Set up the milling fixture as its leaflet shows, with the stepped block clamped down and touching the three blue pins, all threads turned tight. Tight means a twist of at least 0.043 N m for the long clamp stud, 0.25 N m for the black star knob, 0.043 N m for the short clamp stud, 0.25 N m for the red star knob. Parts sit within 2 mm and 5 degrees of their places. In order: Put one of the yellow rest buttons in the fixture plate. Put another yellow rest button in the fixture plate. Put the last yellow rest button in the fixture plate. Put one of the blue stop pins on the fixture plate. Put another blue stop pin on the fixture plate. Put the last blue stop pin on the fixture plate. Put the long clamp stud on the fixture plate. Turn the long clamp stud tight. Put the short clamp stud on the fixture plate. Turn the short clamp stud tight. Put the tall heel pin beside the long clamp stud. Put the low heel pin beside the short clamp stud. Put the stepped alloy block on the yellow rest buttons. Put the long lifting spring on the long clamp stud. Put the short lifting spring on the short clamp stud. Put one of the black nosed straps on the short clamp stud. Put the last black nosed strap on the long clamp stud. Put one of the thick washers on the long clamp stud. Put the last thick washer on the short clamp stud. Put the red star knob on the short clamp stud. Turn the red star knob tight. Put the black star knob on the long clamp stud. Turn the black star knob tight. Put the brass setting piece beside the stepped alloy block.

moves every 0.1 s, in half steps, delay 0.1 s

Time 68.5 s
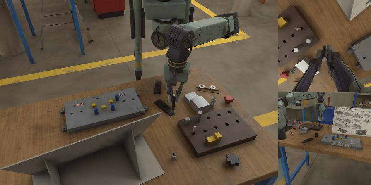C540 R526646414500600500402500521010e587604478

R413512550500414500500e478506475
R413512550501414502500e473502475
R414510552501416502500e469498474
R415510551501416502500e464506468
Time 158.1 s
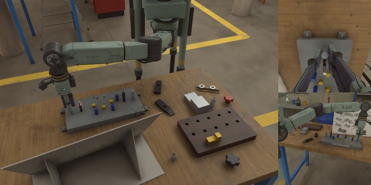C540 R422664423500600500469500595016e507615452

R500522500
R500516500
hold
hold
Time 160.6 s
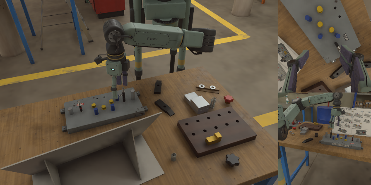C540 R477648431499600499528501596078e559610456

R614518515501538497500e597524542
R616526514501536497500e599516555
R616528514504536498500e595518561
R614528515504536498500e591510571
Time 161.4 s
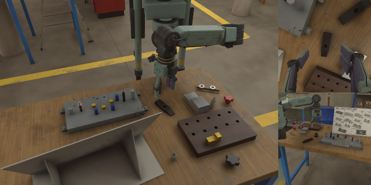C540 R524657437499600500573501569078e597617481

R612526516501536497500e556516587
R612526516500536500500e548512588
R604524513500534500500e540510585
R590520510500528500500e531514569
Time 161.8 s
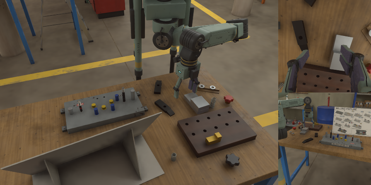C540 R547663440499600500587501549078e609620500

R568514509501520497500e519510548
R539510504501512497500e509496529
R516504502e501490513
hold
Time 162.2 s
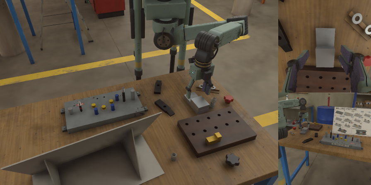C540 R559665442500600500593500537078e614621511

hold
hold
R500516500
R499532498
R499546498
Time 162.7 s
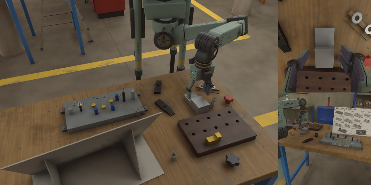C540 R559667442500600500593500537078e614621512

R497546499
R498542501
R500532500
R500518500
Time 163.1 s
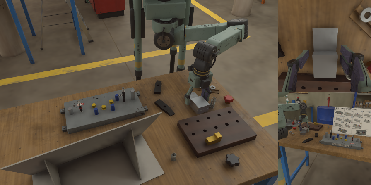C540 R559676442500600500593500537078e615625511

R500506500
hold
R501500502500500500465
hold
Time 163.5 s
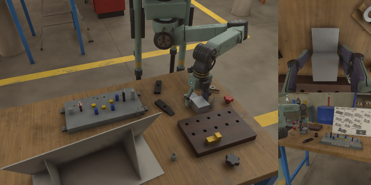C540 R559678442500600500593500537078e615626511

R500500500
hold
hold
hold
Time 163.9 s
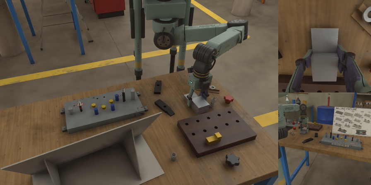C540 R559678442500600500593500537056e615626511

hold
hold
hold
hold
R496480500
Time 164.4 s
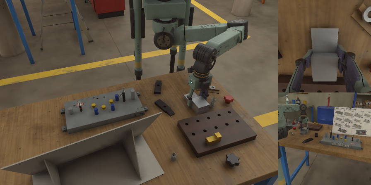C540 R559678442500600500593500537056e615626511

R487458499500496500500
R459444496500482500500
R430440494500470500500
R407446493498462501500
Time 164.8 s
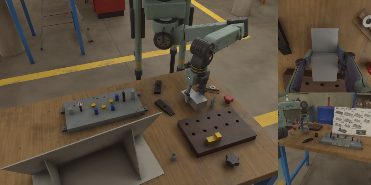C540 R553670441500600501590500544056e614622509

R398452493498458501500
R396458494500458500500
R394458493500456500500e446464428
R396460494498458501500e444478429
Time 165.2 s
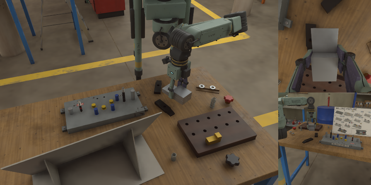C540 R533661440501600501573499569056e604610497

R396460494498458501500e440488424
R395458494500458500500e433480427
R394458493500456500500e428488427
R396458492498456501500e424496429
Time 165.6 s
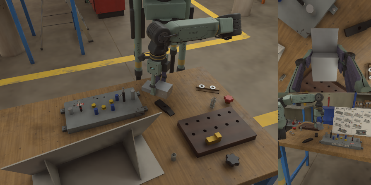C540 R511653438501600501549499587056e592606481

R394462493498456501500e418494434
R392474493498456501500e414484444
R392490493500454500500e410494446
R389496492498454501500e405500448
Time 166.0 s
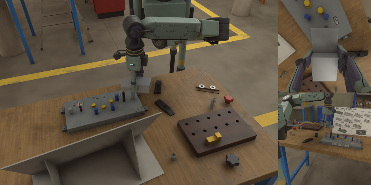C540 R489647436500600500519500598056e575604467

R387498493498454501500e400512448
R387498493498454501500e399504460
R395504494500456500500
R418532493498464501500
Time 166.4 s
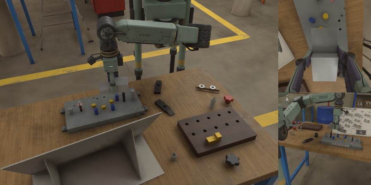C540 R466647435501600501486499599056e554605457

R439560496498474501500
R468562497498486501500
R481542497499492503500
R493518499
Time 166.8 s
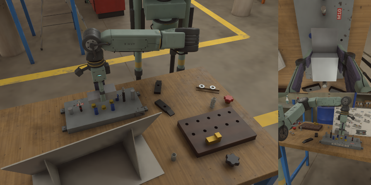C540 R455658434500600500470500595056e542607453

R498506501500498500500
R502498499
hold
hold
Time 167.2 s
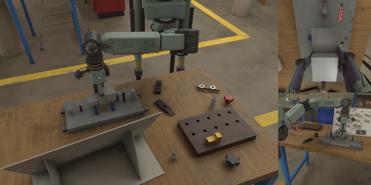C540 R454660434500600500468500595056e542608453

hold
R498510501
R498524501
R498530501
R501524502
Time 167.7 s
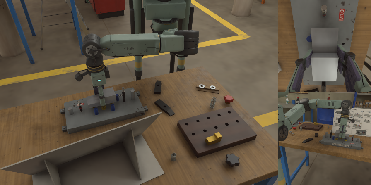C540 R454663434500600500469500595056e542609452

R503512501
R506502499
R507498497
R505496496
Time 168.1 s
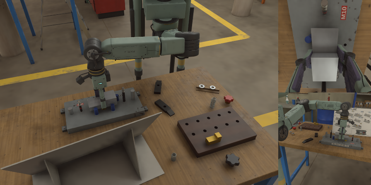C540 R455666434500600500468500595056e543611452

R503498497
R502498499
R502500499
R502500499
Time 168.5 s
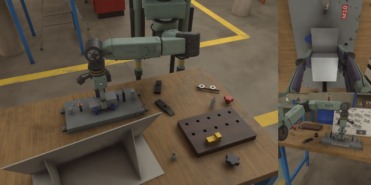C540 R455667433500600500469500595056e543611452

R502500499
hold
hold
hold
R500500500500500500510
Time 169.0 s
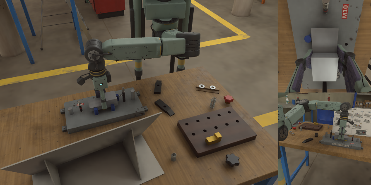C540 R455667433500600500469500595056e544611452

hold
hold
R500500500
R500490500
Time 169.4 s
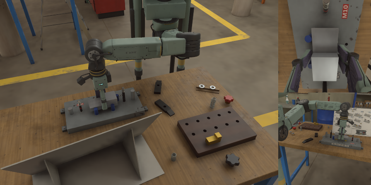C540 R455667433500600500469500595066e544611451

R500468500
R509444500
R524424500
R553424501
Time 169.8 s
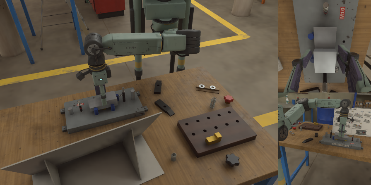C540 R456659433500600500469500595066e544609453

R581444501
R601468501502500499476
R610484501
R611496503
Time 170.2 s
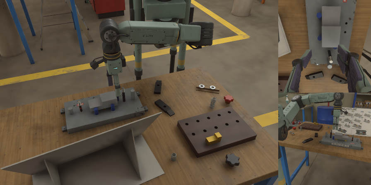C540 R473648434499600500469500595064e557604458

R615504503
R613510502
R613516502
R613518502
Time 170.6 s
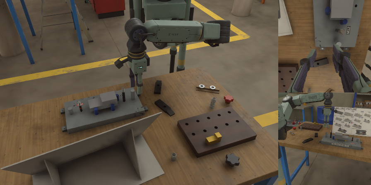C540 R496649434499600500469500595042e576607467

R613520502
R613518502499500498500
R613518502
R608518502
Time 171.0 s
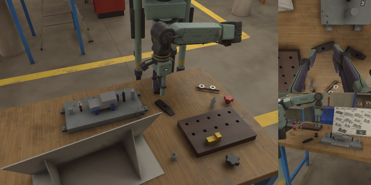C540 R519653435500600500469500595042e593613479

R610520501e556508576
R610518501e548500579
R611516503e543506577
R610518501e537500578
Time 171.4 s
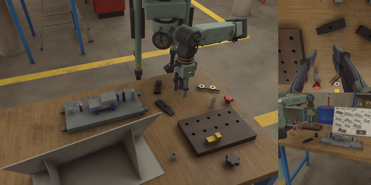C540 R542657436500600500469500595042e605616494

R612520501e532500576
R610516501e527508565
R602516503
R589514502
